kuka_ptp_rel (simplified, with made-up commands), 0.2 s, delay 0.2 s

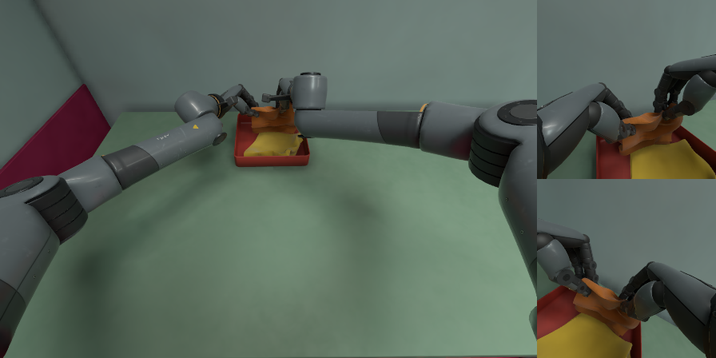R joints 82 40 -94 76 32 -37 95, 786 -38 115, 32 17 -93, 94 0 33, 0, tips 15 41 122, 24 55 125, 6 57 125, -13 50 121. L joints 58 38 -62 70 45 -16 68, 791 40 103, 26 -65 -72, -95 -1 -33, 0, tips 17 -34 124, 24 -51 125, 6 -51 126, -13 -48 121. Torso joints 585. Base. Head 0 49. Camera 128 0 537, 66 0 -75, 0 -100 0

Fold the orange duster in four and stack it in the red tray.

R: PTP_REL {A1 -1.10, A2 1.06, A3 0.37, A4 2.32, A5 -2.10, A6 -1.04, A7 1.39}
L: PTP_REL {A1 -2.39, A2 0.12, A3 1.60, A4 1.89, A5 -2.90, A6 -0.61, A7 0.95}
L: GRIP(0.0)
